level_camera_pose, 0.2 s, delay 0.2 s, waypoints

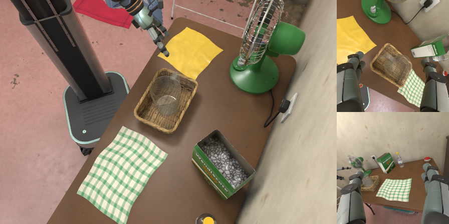R -520 727 150, 98 13 -14, -17 31 -93, 126, tips 0 -75 146, 12 74 147, -12 74 147. L -51 814 627, 56 76 -33, 8 -45 -89, 126, tips 0 72 146, 12 -71 147, -12 -71 147. Camera 1087, -4 91 40, 100 5 0
R370682288598513486483531407126t500500500i500500500m500500500 L487703407556576467508455411126t500500500i500500500m500500500

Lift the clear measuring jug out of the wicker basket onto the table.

L487707406552579467549441436093t500484500i500520500m500520500
